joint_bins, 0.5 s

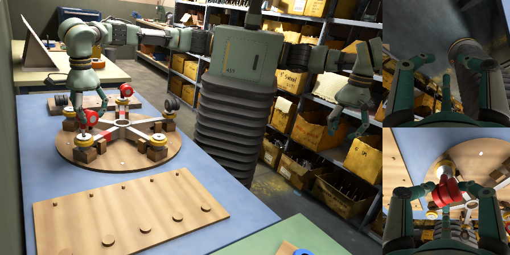R joints 93 51 -89 69 -123 115 -37, 564 -410 167, -3 7 -100, -96 -28 1, 51, tips 0 -33 146, 28 17 146, -30 17 146. L joints 116 73 -104 125 -116 116 -39, 365 356 220, 0 0 -100, 61 -79 0, 52, tips 0 34 147, 29 -17 147, -30 -17 147. Torso joints 351. Base. Camera 1223 77 523, -88 -20 -42, -28 95 12

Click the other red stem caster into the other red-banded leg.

124 128 129 129 128 124 131 64 128 128 128 129 128 128 128 128 128 128 128 128 128 128 128 128 93 128 128 128 128 128 128 128 128 128 128 128 128 128
